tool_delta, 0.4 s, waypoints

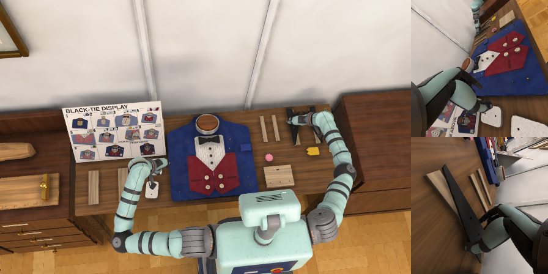R 501 1888 923, 0 91 42, -100 -2 4, 35, tips 13 6 104, 13 71 105, 5 37 63. L -128 1760 619, 0 100 0, -72 0 -69, 21, tips 13 -16 105, 13 -62 106, 6 -36 62. Base. Camera 2761, 3 91 40, 100 -3 0

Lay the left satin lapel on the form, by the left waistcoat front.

R499500498500501499483t501510500i501489500m500500495 L500500500500500499501t500500500i500500500m500500500 B500499500
